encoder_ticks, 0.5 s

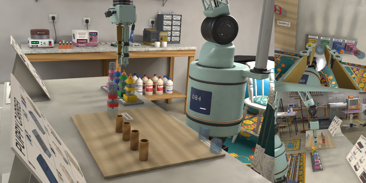R joints 30 18 138 4 25 -16, 446 -232 199, 1 3 -100, -30 -95 -3, 34. Torso joints 154. Base. Camera 1316 834 418, -65 -71 -26, -75 67 3
2393,2252,3613,2094,2334,1860,34,154,0,0,2048

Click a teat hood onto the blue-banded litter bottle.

2496,2283,3558,2052,2354,1792,0,154,0,0,2048
